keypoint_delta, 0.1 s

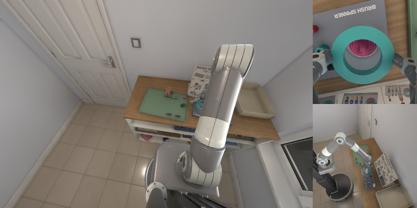R 408 768 517, -1 100 -1, -85 -1 52, 98, tips 0 -66 176, 30 102 174, 0 56 177, -30 95 176. Base. Camera 1724, 0 83 56, 100 0 0

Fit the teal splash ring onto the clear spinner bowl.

R500499500487499508513500492t500514500i500506496m500480499r500500500 B500500500
